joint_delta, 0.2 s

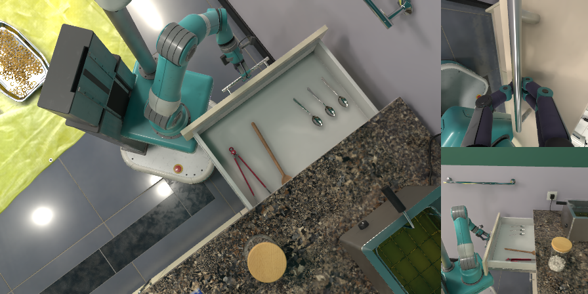R joints -71 21 124 154 -76 -16, 286 198 28, 55 -45 -70, 55 -44 71, 0, tips 0 -1 119, 10 3 121, -10 3 121. Torso joints 372. Camera 308 -195 1302, -3 10 -99, 97 25 -1

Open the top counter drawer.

R498497494506492497500t500499500i500500500m500500500
